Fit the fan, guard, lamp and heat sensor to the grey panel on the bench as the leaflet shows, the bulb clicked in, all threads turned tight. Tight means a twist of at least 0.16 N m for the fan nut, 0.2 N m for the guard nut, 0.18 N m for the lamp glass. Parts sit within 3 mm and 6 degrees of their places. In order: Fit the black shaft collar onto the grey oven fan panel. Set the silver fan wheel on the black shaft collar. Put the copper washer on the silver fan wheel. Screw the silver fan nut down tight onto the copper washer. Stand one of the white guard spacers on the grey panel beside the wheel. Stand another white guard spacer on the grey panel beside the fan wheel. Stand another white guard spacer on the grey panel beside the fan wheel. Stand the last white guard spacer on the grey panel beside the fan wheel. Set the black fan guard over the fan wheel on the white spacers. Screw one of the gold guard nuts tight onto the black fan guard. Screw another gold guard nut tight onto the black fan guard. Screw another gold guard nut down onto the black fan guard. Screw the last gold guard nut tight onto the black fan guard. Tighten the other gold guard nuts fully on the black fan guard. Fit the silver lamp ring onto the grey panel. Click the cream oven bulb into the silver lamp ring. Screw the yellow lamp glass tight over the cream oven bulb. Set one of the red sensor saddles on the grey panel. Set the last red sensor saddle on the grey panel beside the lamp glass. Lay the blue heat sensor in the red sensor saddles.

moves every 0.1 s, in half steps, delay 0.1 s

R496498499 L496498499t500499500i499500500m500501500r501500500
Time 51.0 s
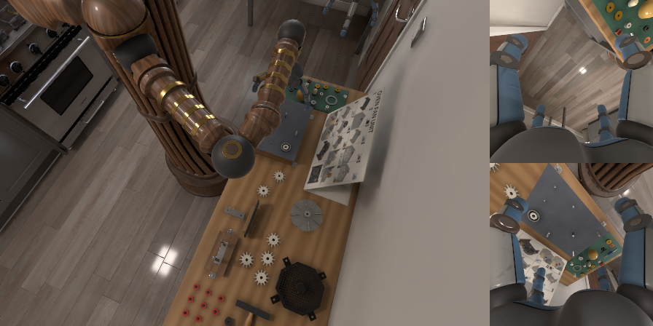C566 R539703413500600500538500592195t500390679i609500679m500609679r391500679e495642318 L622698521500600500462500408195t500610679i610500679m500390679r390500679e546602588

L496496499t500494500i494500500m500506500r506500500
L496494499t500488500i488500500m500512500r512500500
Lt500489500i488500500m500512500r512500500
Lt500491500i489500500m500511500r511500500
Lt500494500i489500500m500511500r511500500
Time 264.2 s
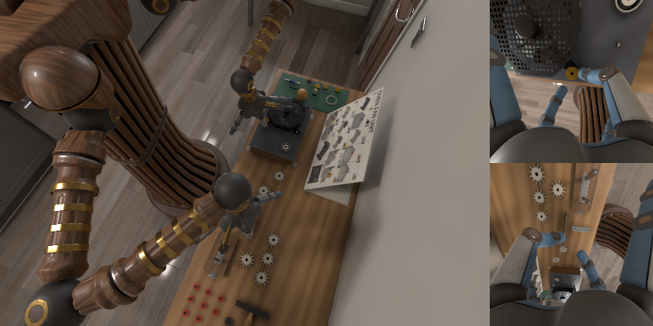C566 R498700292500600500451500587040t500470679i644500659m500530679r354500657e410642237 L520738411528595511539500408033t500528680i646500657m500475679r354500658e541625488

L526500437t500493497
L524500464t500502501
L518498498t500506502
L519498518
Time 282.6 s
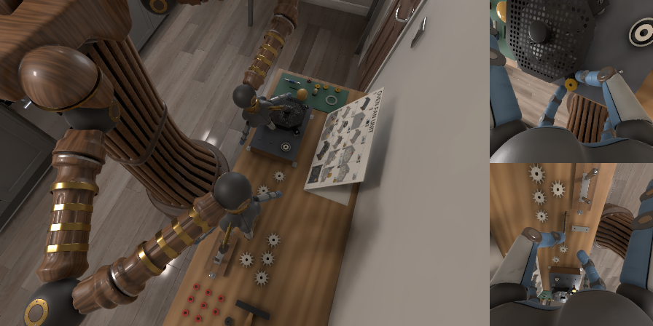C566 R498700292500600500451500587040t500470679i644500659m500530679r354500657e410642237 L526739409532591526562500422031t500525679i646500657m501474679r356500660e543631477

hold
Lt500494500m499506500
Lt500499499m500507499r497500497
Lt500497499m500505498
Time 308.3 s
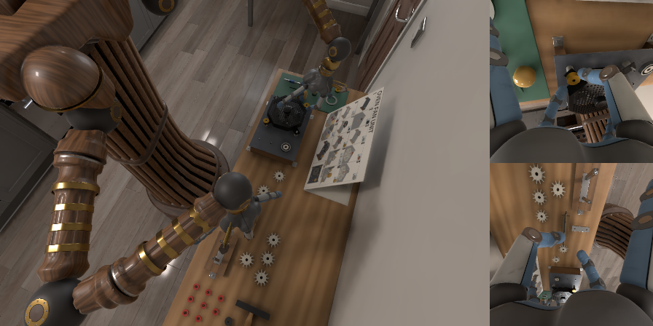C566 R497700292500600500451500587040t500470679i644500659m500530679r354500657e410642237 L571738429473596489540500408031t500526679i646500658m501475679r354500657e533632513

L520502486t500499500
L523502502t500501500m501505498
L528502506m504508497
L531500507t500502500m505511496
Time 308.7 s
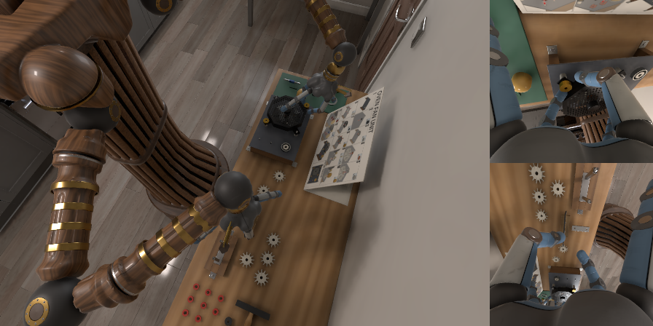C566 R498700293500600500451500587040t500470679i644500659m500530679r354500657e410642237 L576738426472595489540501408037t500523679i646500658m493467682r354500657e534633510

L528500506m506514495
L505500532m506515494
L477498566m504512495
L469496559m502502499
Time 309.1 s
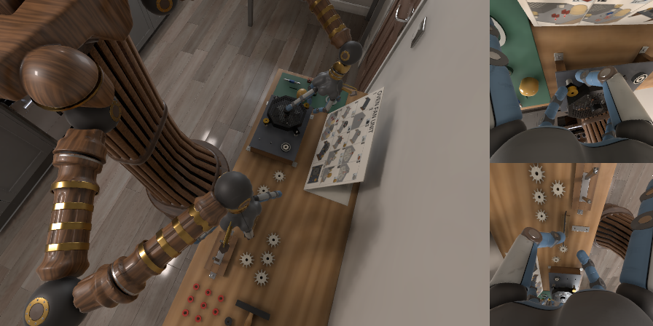C566 R498700292500600500451500587040t500470679i644500659m500530679r354500657e410642237 L580739429472596489539501408028t500525679i646500658m500477678r354500657e534634511

L475496523m499496502
L479498492m498495502
L475500480m498496502
L475500482t500498500
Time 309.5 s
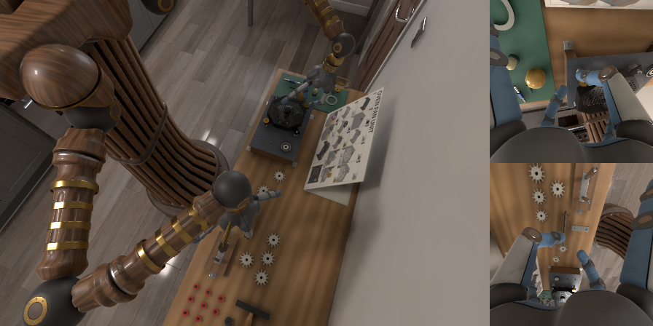C566 R498700293500600500451500587040t500470679i644500659m500530679r354500657e410642237 L576738436474596489541500409030t500527679i646500658m501477678r354500657e531631518

L478500492
Lt500493498
Lt500491497
Lt500488496m500499500
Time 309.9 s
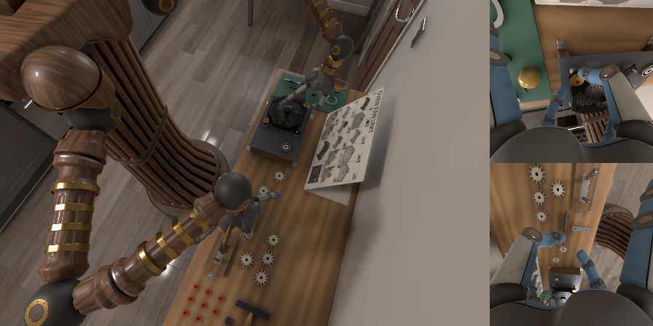C566 R498700292500600500451500587040t500470679i644500659m500530679r354500657e410642237 L573738433474596488540500408036t500532682i646500658m500476679r354500657e531631518

L493504506t500487495
L486504503t500485494
L477504500t500485493
L487502478t500484493
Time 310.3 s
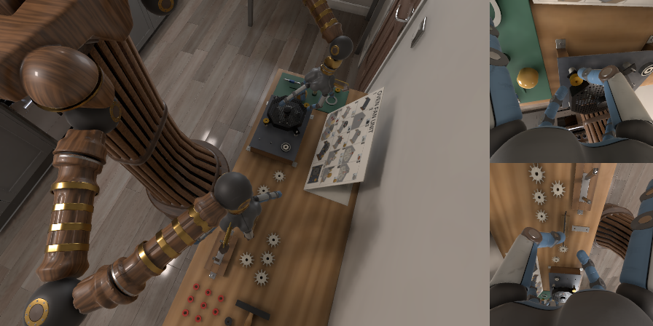C566 R498700292500600500451500587040t500470679i644500659m500530679r354500657e410642237 L572738432474596488540500408036t500531681i646500658m500475679r354500657e531631518

L508502456t500484493
L518500462t500488494
L518500485t500501500
L523500502t500508504m501505499
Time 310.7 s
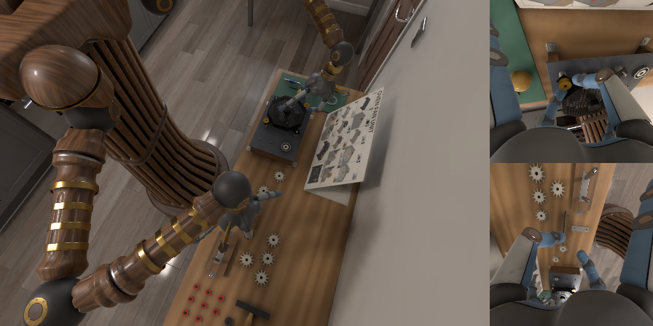C566 R498700293500600500451500587040t500470679i644500659m500530679r354500657e410642237 L573739426473596489540501408024t500515674i646500658m499471680r354500657e534632512

L528500506t500510505m504508498
L532498506m505510496
L528498504m506514495
L505500532m505515494
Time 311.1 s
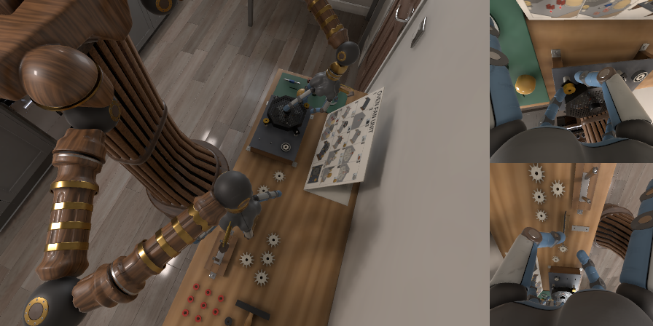C566 R498700293500600500451500587040t500470679i644500659m500530679r354500657e410642237 L579739427473596489540501408036t500524679i646500658m499469681r354500657e535634509

L477500566m503511495
L469498559m501500500
L475496523m498496502
L479498494m498495503
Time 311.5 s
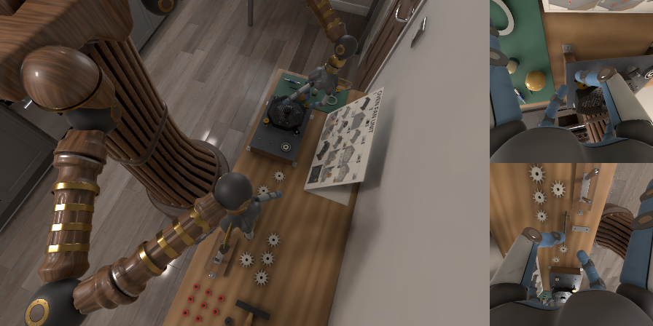C566 R498700293500600500451500587040t500470679i644500659m500530679r354500657e410642237 L576739436473596489540500408026t500525679i646500658m502480677r354500657e531632518

L475500480
L466500477
L458500480m499499500
L477500470t500492497
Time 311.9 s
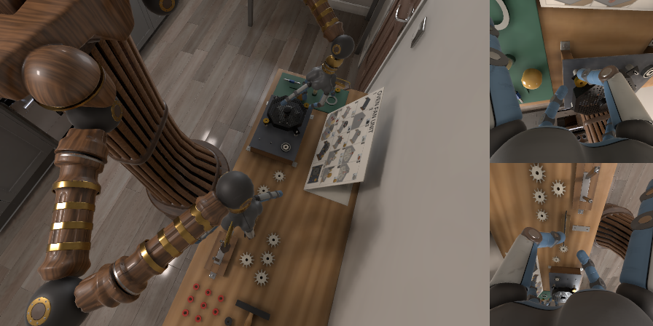C566 R499700292500600500451500587040t500470679i644500659m500530679r354500657e410642237 L573738433474596488541500409036t500532681i646500658m501476679r354500657e531631518

L507500452t500490496
L522502459
L520504486t500501500
L521502501m501505498
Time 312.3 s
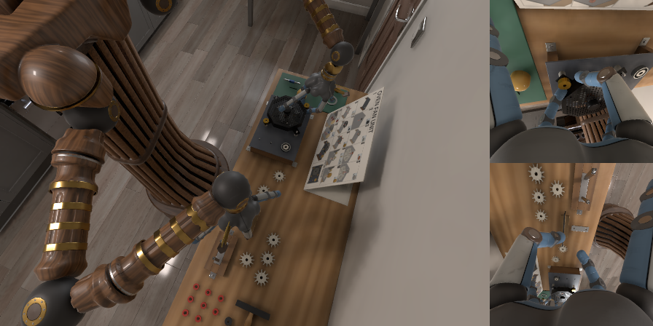C566 R498700293500600500451500587040t500470679i644500659m500530679r354500657e410642237 L573738426473596489540501408032t500522678i646500658m499471680r354500657e534633511

L528500506m505507497
L531500507m506510497
L530500507m510514495
L505500532m507515494
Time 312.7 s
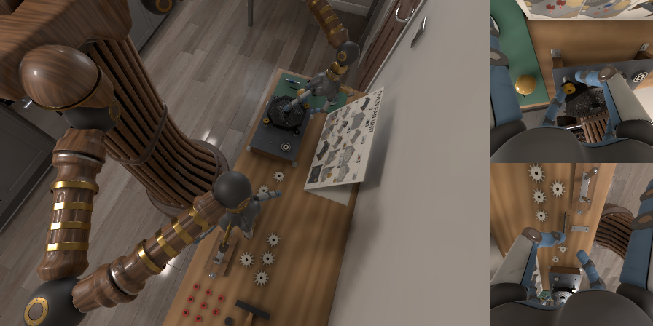C566 R498700293500600500451500587040t500470679i644500659m500530679r354500657e410642237 L579739427472596489540501408037t500525678i646500658m498468681r354500657e535634509

L478498564m505514494
L468498558m500501500
L475496523m497496502
L481498495
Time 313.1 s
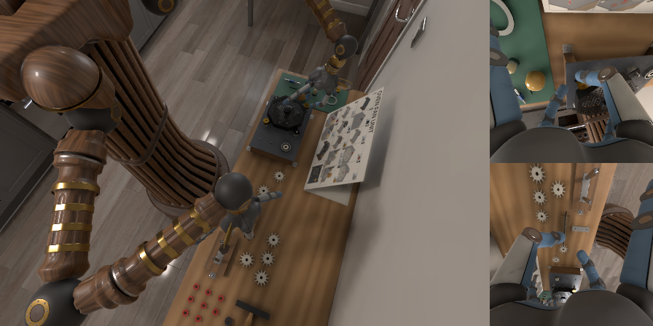C566 R498700293500600500451500587040t500470679i644500659m500530679r354500657e410642237 L576739436473596489540500408026t500526679i646500658m502480677r354500657e531632518

L475500482m498496502
L465500479
L459500478t500498500
L474500467t500493498
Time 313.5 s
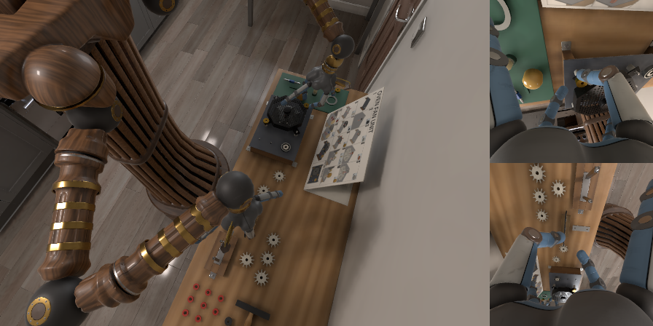C566 R499700293500600500451500587040t500470679i644500659m500530679r354500657e410642237 L573739433474596488541500409037t500532681i646500658m500476679r354500657e531631518

L504500450t500490497
L520500458
L521502484t500499500
L523502502t500502500m500505498
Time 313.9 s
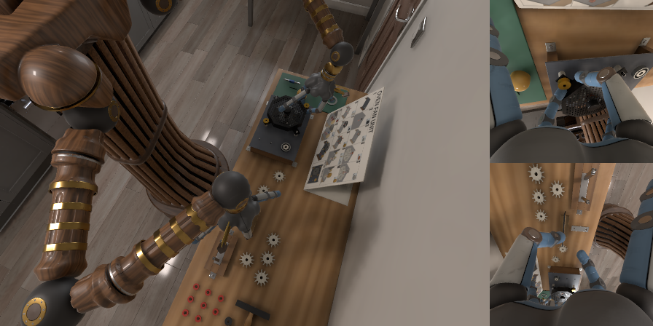C566 R498700293500600500451500587040t500470679i644500659m500530679r354500657e410642237 L573739426473596489540501408033t500522678i646500658m498469681r354500657e534633511

L527500508m504508497
L521500506t500502500m505511496
L510500502m506514495
Lm507516494
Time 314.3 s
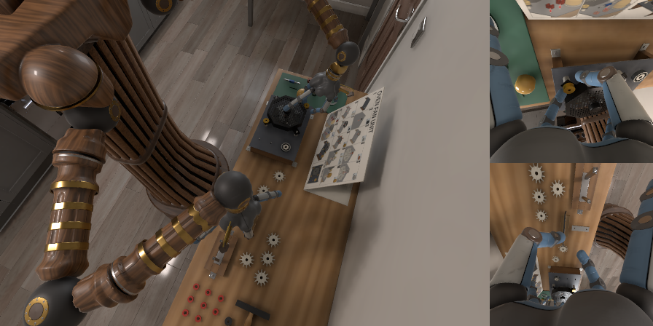C566 R498700293500600500451500587040t500470679i644500659m500530679r354500657e410642237 L578739427472595489540501408039t500525678i646500658m496466682r354500657e534634510

Lm507517493
Lm505517492
L500498496m502516493
L508498496m501517492
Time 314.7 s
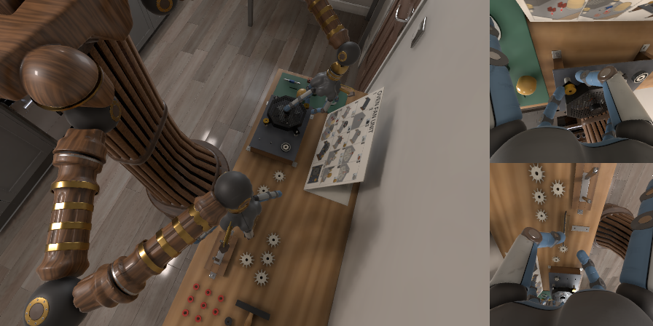C566 R498700293500600500451500587040t500470679i644500659m500530679r354500657e410642237 L578739427472596489539501408035t500525679i646500658m503471680r354500657e535634510

L517498500m500517492
L505498526m500518491
L484498560m502519491
L471500560m499498501
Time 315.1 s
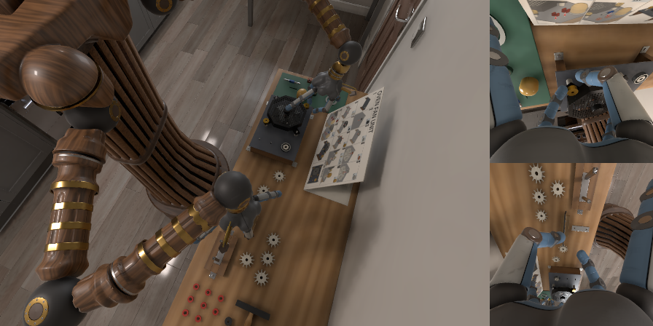C566 R498700292500600500451500587040t500470679i644500659m500530679r354500657e410642237 L579739431473596489539501408020t500525679i646500658m502485674r354500657e533633514

L475498527m498490505e490494520
L480498497m498489506e501492496
L474498484m499493504e506498489
L467498479t500498500
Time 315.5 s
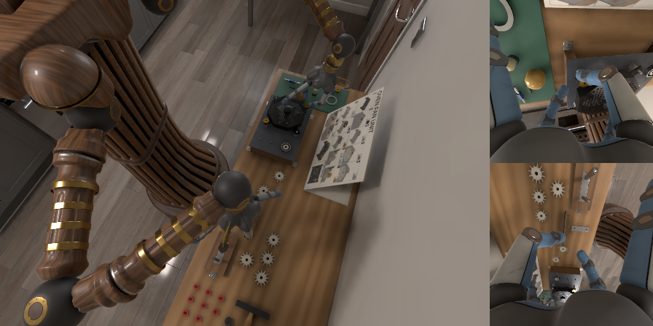C566 R498700293500600500451500587040t500470679i644500659m500530679r354500657e410642237 L576739436474596489540500408028t500527679i646500658m500479677r354500657e531631518

L461500483t500495499
L478502473t500491497
L507500453t500489496
L520500458t500493497
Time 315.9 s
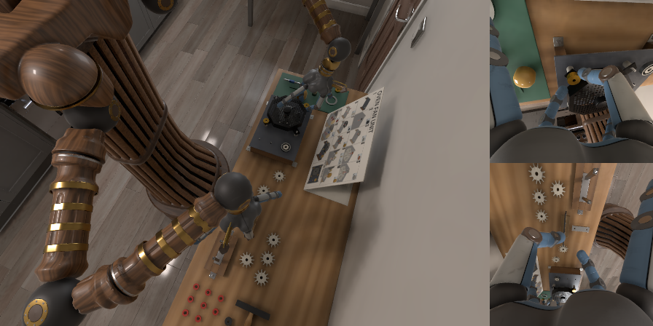C566 R498700292500600500451500587040t500470679i644500659m500530679r354500657e410642237 L571739431473596489540500408032t500528680i646500658m500476679r354500657e532631516

L519500484t500500499
L522500499t500503501m501504498
L528500506m504507497
L531500507m505510496
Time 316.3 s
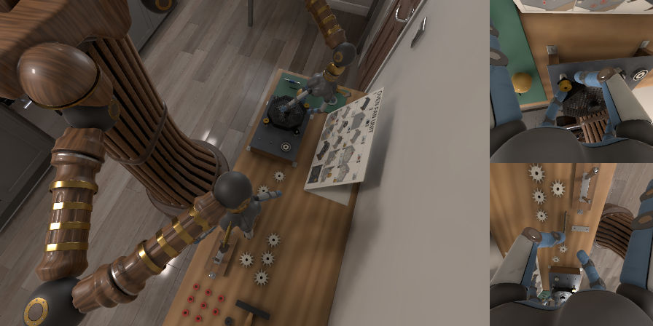C566 R498700293500600500451500587040t500470679i644500659m500530679r354500657e410642237 L575739426472595489540501408036t500523678i646500658m494468682r354500657e534632510

L530500505m506514495
L507500528m506515494
L478498564m504515494
L469498561m503507497
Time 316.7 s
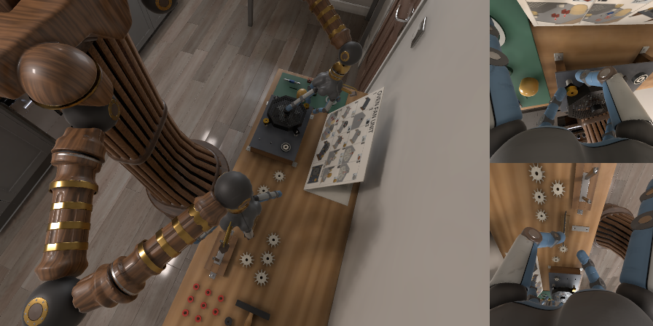C566 R498700292500600500451500587040t500470679i644500659m500530679r354500657e410642237 L579739431473596489539501408028t500525679i646500658m501477678r354500657e533633514

L475498527m499498501
L481498495m498495502
L477500483m498495502
L467500479t500498499
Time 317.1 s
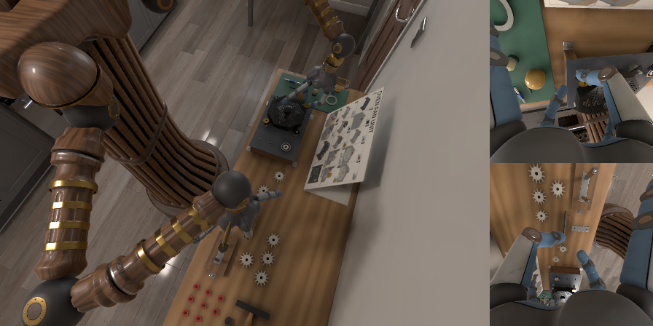C566 R498700293500600500451500587040t500470679i644500659m500530679r354500657e410642237 L576739436474596489540500408029t500527680i646500658m501478677r354500657e531631518

L458498480t500498499
L468500465
L497500450t500490497
L516500457t500492497
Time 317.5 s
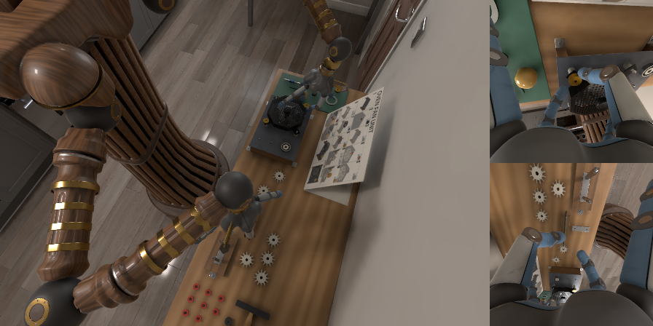C566 R498700292500600500451500587040t500470679i644500659m500530679r354500657e410642237 L571739429473596489540500408031t500526679i646500658m500476678r354500657e533632513

L520500482t500499500
L523502500t500502501
L528502506m502508498
L531500507m505511497
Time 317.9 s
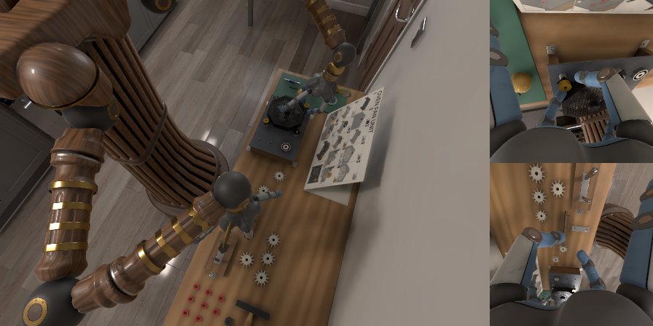C566 R498700293500600500451500587040t500470679i644500659m500530679r354500657e410642237 L575739426472596489540501408038t500524679i646500658m494467682r354500657e534633510

L530498505m506514495
L510498529m507518493
L481500563m504515494
L471498560m503507497
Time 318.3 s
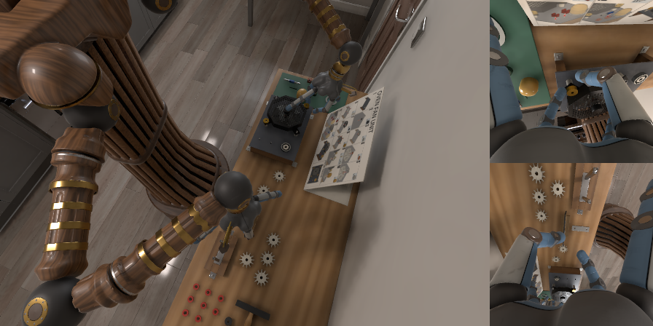C566 R498700292500600500451500587040t500470679i644500659m500530679r354500657e410642237 L579739431473596489539501408027t500524679i646500658m500478678r354500657e533633514

L475498527m500497501
L478498496m498494502
L475500482t500499499
L473500481t500498499
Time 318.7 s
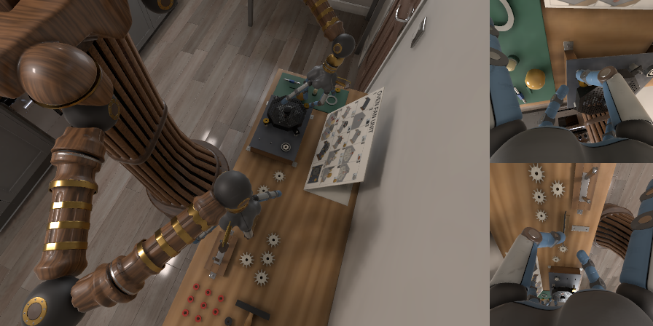C566 R498700293500600500451500587040t500470679i644500659m500530679r354500657e410642237 L576739436474596489540500409029t500526680i646500658m500478678r354500657e531631518

hold
Lt500497499m500499501
Lt500496499
Lt500494498
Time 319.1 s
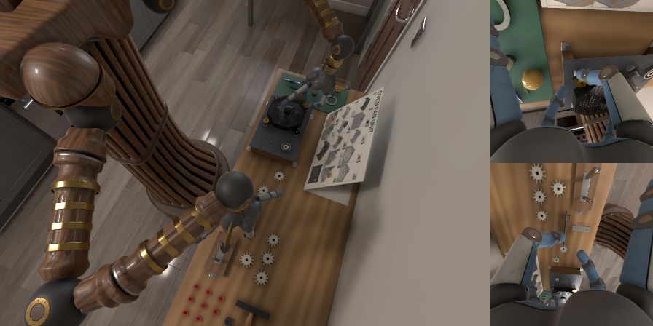C566 R499700293500600500451500587040t500470679i644500659m500530679r354500657e410642237 L575739434475596488541500409033t500528680i646500658m500476678r354500657e531631518

Lt500492497
L474502495
L466502489t500490496
L474502471t500488496
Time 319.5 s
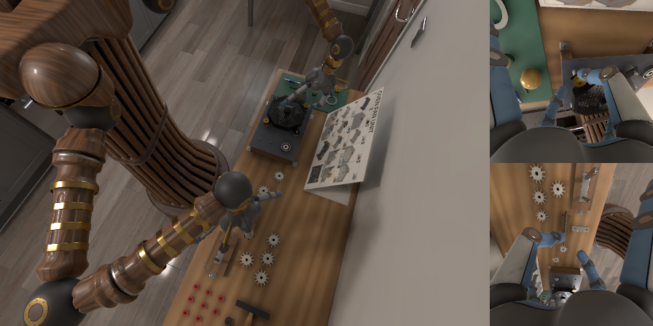C566 R498700292500600500451500587040t500470679i644500659m500530679r354500657e410642237 L574739434475596488541500409036t500530681i646500658m500475679r354500657e531631518

L495502449t500486495
L516500457t500490496
L519500484t500501500
L521502501t500506502m500505498
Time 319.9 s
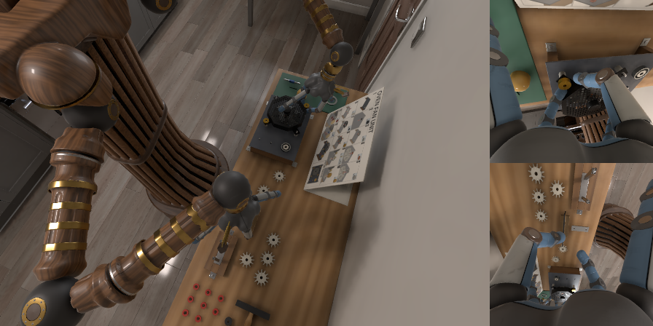C566 R498700293500600500451500587040t500470679i644500659m500530679r354500657e410642237 L573739426473596489540501408029t500518676i646500658m499469681r354500657e534633511

L528502506m503508497
L531500507m505510496
L531498507t500502501m507513495
L514498531m510517493
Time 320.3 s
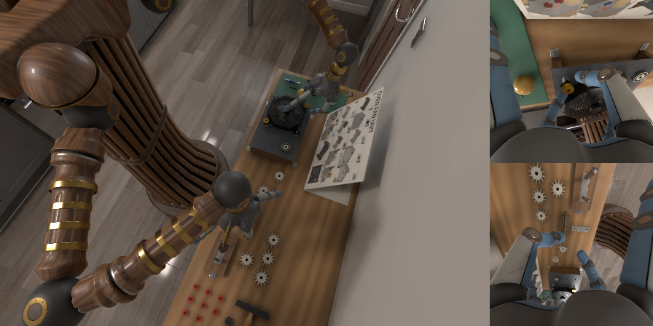C566 R498700293500600500451500587040t500470679i644500659m500530679r354500657e410642237 L578739427472595489540501408040t500524678i646500658m492464683r354500657e535634509

L483500562m508517493
L471498560m504505498
L475496527m501497502
L478498496m498494503
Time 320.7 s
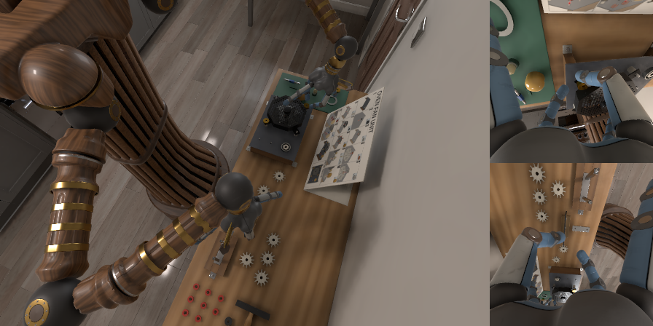C566 R498700293500600500451500587040t500470679i644500659m500530679r354500657e410642237 L576739436473596489540500408024t500525679i646500658m502481676r354500657e531632518

L477500483
L467500479t500498499
L459498478
L463498473498498506500
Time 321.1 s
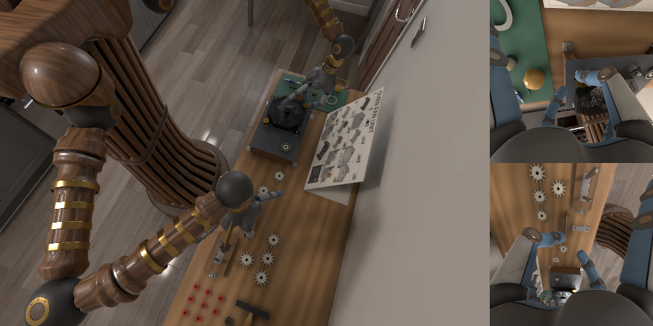C566 R499700293500600500451500587040t500470679i644500659m500530679r354500657e410642237 L576739435475596489541500409029t500524678i646500658m500476679r354500657e531631518

L475500463495490507500
L481500465495484507500
L488500481498482506500
L504500500499478504500
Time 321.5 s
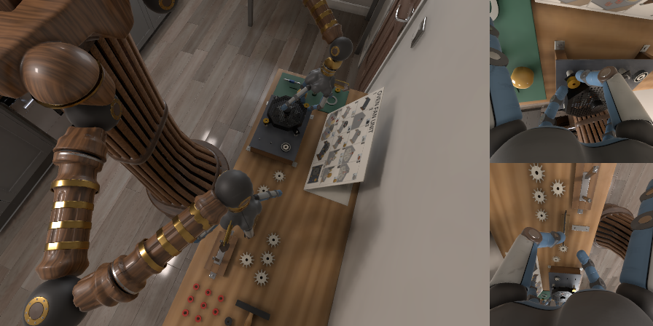C566 R497700293500600500451500587040t500470679i644500659m500530679r354500657e409642237 L572739429474595484551500414029t500525679i646500658m500476679r354500657e531632517

L509504505496478505500
L506504507497484503500
hold
hold
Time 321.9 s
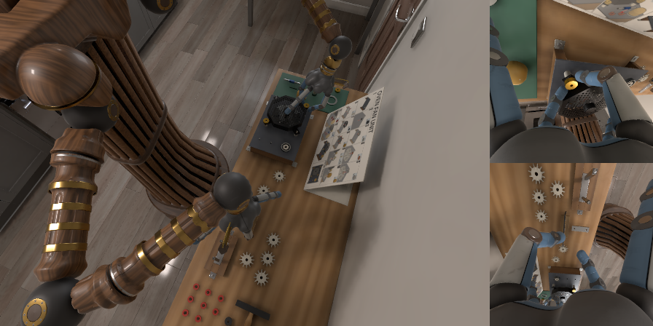C566 R498700293500600500451500587040t500470679i644500659m500530679r354500657e410642237 L574740430474594479563500422029t500524679i646500658m500476679r354500657e530634519

Lm500501500
Lt500495500m500505500
hold
Lm500505500
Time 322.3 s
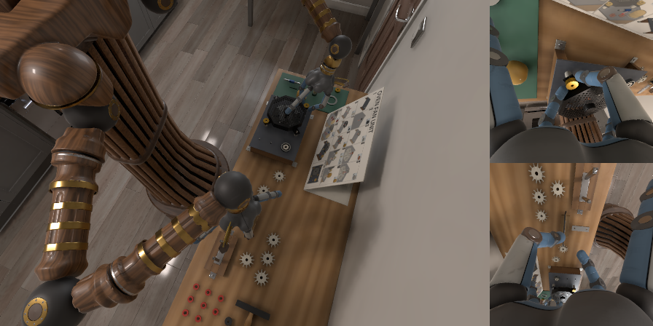C566 R498700293500600500451500587040t500470679i644500659m500530679r354500657e410642237 L574739430474594479563500422027t500523679i646500658m500477679r354500657e530633519

Lt500500501m500502500
Lt500493496i499500501m500511494r502500502
Lt500484490i496500504m500524485r506500505
Lt500475484i492500507m500535475r507500506
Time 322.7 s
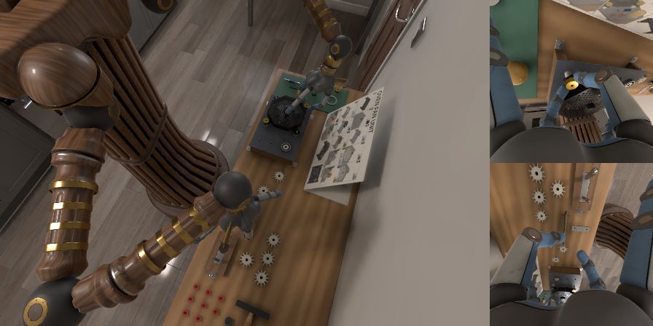C566 R498700293500600500451500587040t500470679i644500659m500530679r354500657e410642237 L574739430474594479563500422019t500519678i645500659m500481678r356500659e530633519

Lt500476484i491500507r508500506
L499498502499508504500t500477485i492500506r508500506
L501498503495520507500i492500506r508500506
L501498503495526507500i492500505r508500505
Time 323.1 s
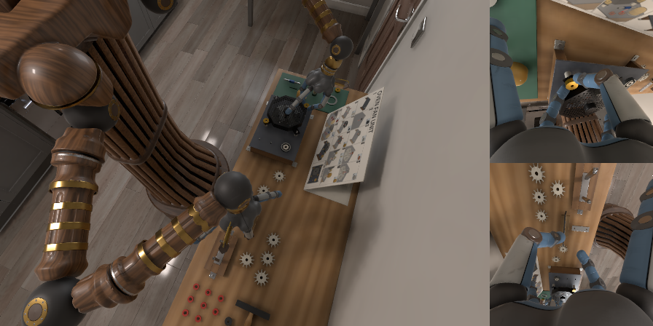C566 R498700293500600500451500587040t500470679i644500659m500530679r354500657e410642237 L574740430470593480557500418017t500518678i635500667m499481678r365500667e531636518

L500498500497526503500i492500505m502534476r508500505
L500496500500526500500i493500504r508500505
L498496499501528498500i493500504m505534476r508500505
L498496499500528500500i493500504r509500505
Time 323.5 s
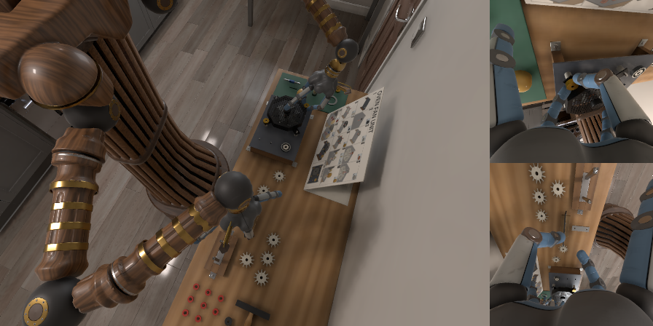C566 R498700293500600500451500587040t500470679i644500659m500530679r354500657e410642237 L574740430465593485539500408017t500518677i626500672m495481678r375500673e533637513

L498496499500528500500i494500503m508535475
L497496501501528498500
L497494501502528494500t499479487i497500501m510536475r503500501
L496494500503528491500t499479487i496500501m511535474r503500501
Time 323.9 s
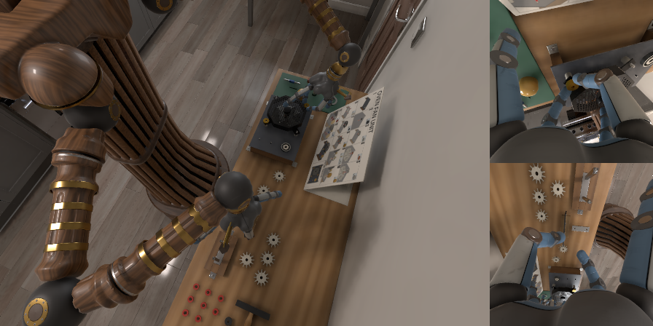C566 R498700292500600500451500587040t500470679i644500659m500530679r354500657e410642237 L575740429465593492520500402017t500517677i619500676m494481678r381500676e535637509

L496494500502528488500
L496496500502522490500t499479487i497500501m513536474r502500501
Lt498479487
Lt499479487
